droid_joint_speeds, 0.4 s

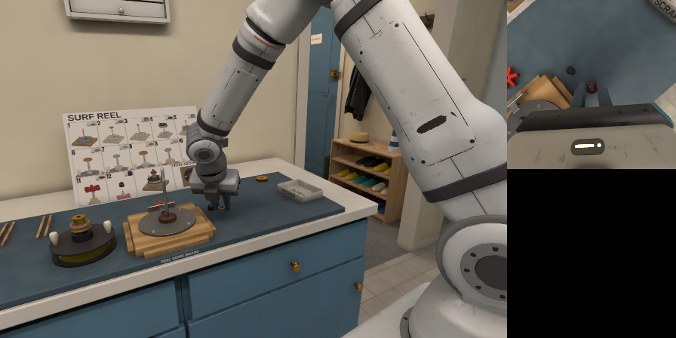R joints -21 29 113 -51 34 -75, 595 104 52, 38 -33 -87, -66 -75 0, 21. Torso joints 521. Camera -42 404 381, 80 -50 -31, -53 -85 -1

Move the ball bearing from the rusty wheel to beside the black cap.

[0.00, 0.08, 0.02, -0.11, -0.05, 0.14, 1.00, 0.000]
